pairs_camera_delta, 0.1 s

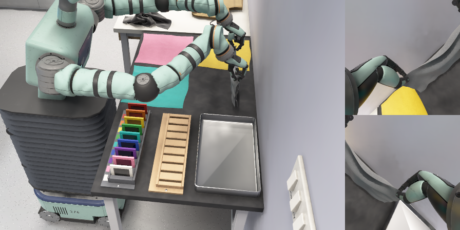R 232 -132 1314, 0 72 69, 100 7 -7, 0, tips 13 36 102, 14 48 104, 6 38 53. L 253 -269 1456, 0 72 69, -99 -7 8, 0, tips 14 -36 103, 14 -48 104, 5 -38 53. Base. Camera 973, 0 -72 -70

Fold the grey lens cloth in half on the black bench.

R: grip=+1 thumb thumb_x=+0 thumb_y=+3 thumb_z=-1 index index_x=+0 index_y=-5 index_z=-2 middle middle_x=+0 middle_y=+0 middle_z=+0 | L: thumb thumb_x=+0 thumb_y=-4 thumb_z=-1 index index_x=+1 index_y=+5 index_z=-2 middle middle_x=+0 middle_y=+0 middle_z=+0
